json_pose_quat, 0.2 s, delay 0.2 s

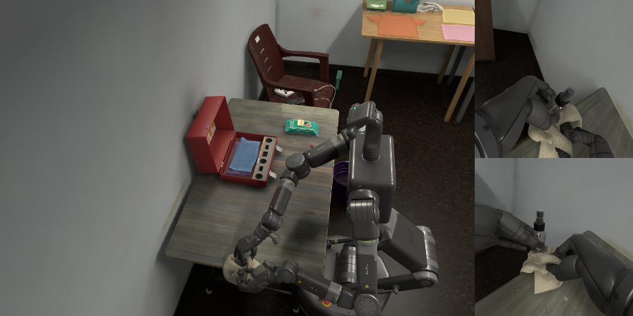R 472 330 750, 2 34 -94, 86 48 19, 0, tips 18 38 124, 23 53 126, 4 46 125, -12 47 121, -27 85 110. L 477 398 767, 77 -49 -41, -32 -85 41, 27, tips 8 -26 123, 20 -66 125, 4 -70 126, -14 -68 122, -27 -64 109. Base. Camera 248 1166 2257, 19 -68 -71, -97 -23 -4
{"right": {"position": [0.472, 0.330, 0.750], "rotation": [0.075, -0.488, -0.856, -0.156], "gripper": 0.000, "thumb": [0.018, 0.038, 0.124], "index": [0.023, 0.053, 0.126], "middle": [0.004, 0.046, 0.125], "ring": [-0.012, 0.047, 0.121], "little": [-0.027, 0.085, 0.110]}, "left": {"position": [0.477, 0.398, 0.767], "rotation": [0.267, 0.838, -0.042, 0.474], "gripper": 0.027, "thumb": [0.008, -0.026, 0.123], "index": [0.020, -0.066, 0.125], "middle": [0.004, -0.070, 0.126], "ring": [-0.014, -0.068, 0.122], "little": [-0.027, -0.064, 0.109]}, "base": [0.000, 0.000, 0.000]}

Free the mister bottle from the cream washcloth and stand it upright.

{"right": {"position": [0.475, 0.321, 0.746], "rotation": [0.071, -0.490, -0.855, -0.151], "thumb": [0.021, 0.080, 0.099], "index": [0.018, 0.024, 0.112], "middle": [0.006, 0.035, 0.118]}, "left": {"position": [0.477, 0.396, 0.765], "rotation": [0.270, 0.839, -0.042, 0.471], "gripper": 0.012, "thumb": [0.015, -0.067, 0.105], "index": [0.020, -0.042, 0.116], "middle": [0.004, -0.055, 0.121], "ring": [-0.013, -0.064, 0.121], "little": [-0.027, -0.065, 0.109]}}
